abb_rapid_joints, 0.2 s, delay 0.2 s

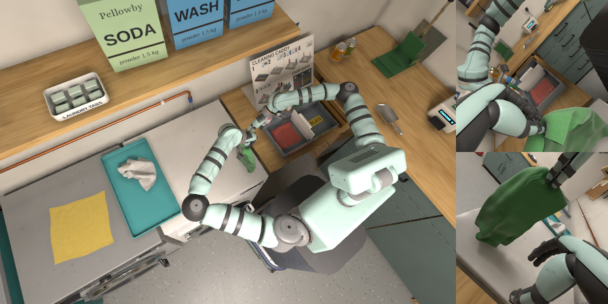R joints 85 50 -83 94 123 -50 -19, 483 -36 153, 1 3 -100, 11 99 3, 50, tips 13 8 105, 17 71 106, 3 71 105. L joints 87 63 -71 109 137 -66 -18, 414 76 249, -1 -2 -100, 8 100 -3, 0, tips 12 -31 106, 18 -43 106, 3 -41 106. Torso joints 301. Base. Camera 132 453 1234, 29 -26 -92, -59 -80 4
T_ROB_R: MoveAbsJ [85.0,49.5,-82.5,94.1,123.5,-50.2,-18.8], vmax, fine, tool0;
T_ROB_R: g_MoveTo 50.4;
T_ROB_R: Set_thumb [12.6,7.8,104.7];
T_ROB_R: Set_index [17.4,70.9,105.6];
T_ROB_R: Set_middle [3.2,70.7,105.0];
T_ROB_L: MoveAbsJ [87.0,62.8,-71.1,109.3,137.3,-66.5,-18.0], vmax, fine, tool0;
T_ROB_L: g_MoveTo 0.0;
T_ROB_L: Set_thumb [12.0,-30.6,105.8];
T_ROB_L: Set_index [17.7,-43.2,105.7];
T_ROB_L: Set_middle [2.6,-41.3,106.0];
Set_torso [300.6];
Set_base [0.0,0.0,0.0];

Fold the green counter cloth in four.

T_ROB_R: Set_thumb [12.6,8.4,104.7];
T_ROB_R: Set_index [17.7,70.4,105.6];
T_ROB_R: Set_middle [3.3,70.9,105.0];
T_ROB_L: MoveAbsJ [82.7,63.6,-71.3,110.1,134.5,-64.6,-20.9], vmax, fine, tool0;
T_ROB_L: Set_thumb [13.4,-46.1,100.8];
T_ROB_L: Set_index [16.9,-35.4,102.6];
T_ROB_L: Set_middle [4.1,-36.4,104.0];
Set_base [0.0,-0.2,0.0];
